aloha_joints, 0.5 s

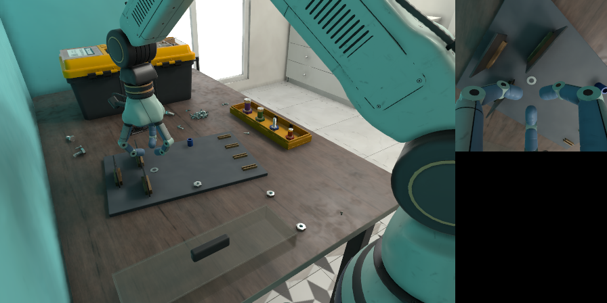R joints 14 31 88 3 50 108, 514 -133 66, 0 0 -100, -56 -83 0, 28, tips 0 -22 133, 19 11 133, -19 11 133. Torso joints 161. Base. Camera 91 358 453, 34 -78 -53, -92 -40 -1
[0.246, 0.543, 1.534, 0.060, 0.878, 1.886, 0.20, 0.000, -0.022, 0.133, 0.019, 0.011, 0.133, -0.019, 0.011, 0.133, 0.161, 0.000, 0.000, 0.000]

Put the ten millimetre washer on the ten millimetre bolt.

[0.247, 0.571, 1.544, 0.066, 0.839, 1.879, 0.20, 0.000, -0.022, 0.132, 0.019, 0.011, 0.133, -0.019, 0.011, 0.133, 0.161, 0.000, 0.000, 0.000]
